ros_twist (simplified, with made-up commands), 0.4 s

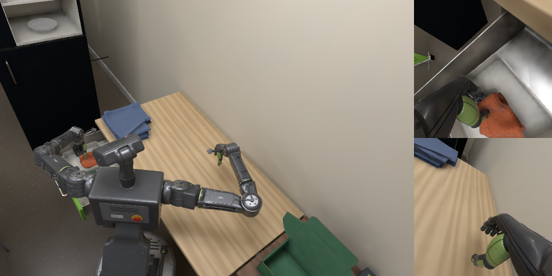R 373 -418 990, -1 0 -100, 99 17 -1, 57, tips 15 10 125, 21 83 125, 4 83 125, -12 84 121, -27 86 109. L 512 399 715, -39 -30 -87, -69 -53 49, 9, tips 11 -27 124, 22 -50 125, 4 -52 126, -13 -53 123, -28 -82 110. Base. Camera -652 -202 2217, 69 -9 -72, 2 -99 14

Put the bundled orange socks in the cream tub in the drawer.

right_twist: {linear: {x: 0.000, y: 0.000, z: 0.000}, angular: {x: 0.00, y: 0.00, z: 0.00}}
right_gripper: {position: 0.057}
right_thumb: {thumb_x: 0.000, thumb_y: 0.000, thumb_z: 0.000}
right_index: {index_x: 0.000, index_y: 0.000, index_z: 0.000}
right_middle: {middle_x: 0.000, middle_y: 0.000, middle_z: 0.000}
right_ring: {ring_x: 0.000, ring_y: 0.000, ring_z: 0.000}
right_little: {little_x: 0.000, little_y: 0.000, little_z: 0.000}
left_twist: {linear: {x: 0.001, y: 0.001, z: -0.001}, angular: {x: 0.00, y: 0.00, z: 0.00}}
left_gripper: {position: 0.043}
left_thumb: {thumb_x: 0.000, thumb_y: 0.050, thumb_z: 0.011}
left_index: {index_x: -0.003, index_y: -0.050, index_z: 0.001}
left_middle: {middle_x: 0.001, middle_y: -0.035, middle_z: -0.002}
left_ring: {ring_x: 0.003, ring_y: -0.021, ring_z: -0.007}
left_little: {little_x: 0.000, little_y: 0.010, little_z: 0.000}
cmd_vel: {linear: {x: 0.000, y: 0.000}, angular: {z: 0.000}}
